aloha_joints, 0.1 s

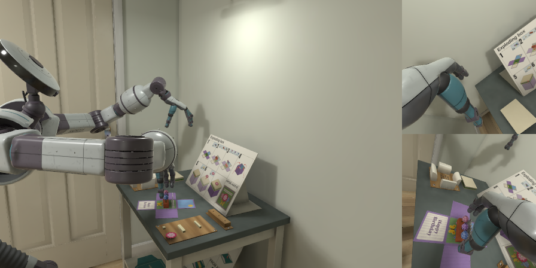R joints 130 47 -105 120 75 -43 20, 654 -30 880, 4 -1 -100, 52 85 1, 96, tips 21 0 153, 34 116 155, 9 116 154. L joints 107 54 -46 95 62 -89 30, 834 371 1098, 0 0 -100, -100 0 0, 119, tips 22 14 152, 30 -130 154, 6 -130 154. Torso joints 351. Base. Camera 351 -1244 1400, 35 91 -21, 93 -36 2
[1.867, 0.938, -0.808, 1.654, 1.076, -1.561, 0.517, 1.00, 0.022, 0.014, 0.152, 0.030, -0.130, 0.154, 0.006, -0.130, 0.154, 2.264, 0.822, -1.837, 2.091, 1.300, -0.757, 0.355, 0.80, 0.021, 0.000, 0.153, 0.034, 0.116, 0.155, 0.009, 0.116, 0.154, 0.351, 0.000, 0.000, 0.000]

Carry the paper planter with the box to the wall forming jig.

[1.865, 0.938, -0.808, 1.653, 1.076, -1.559, 0.516, 1.00, 0.022, 0.014, 0.152, 0.030, -0.130, 0.154, 0.006, -0.130, 0.154, 2.263, 0.814, -1.841, 2.033, 1.519, -0.713, 0.050, 0.81, 0.021, 0.000, 0.153, 0.034, 0.116, 0.154, 0.009, 0.116, 0.154, 0.352, 0.000, 0.000, 0.000]
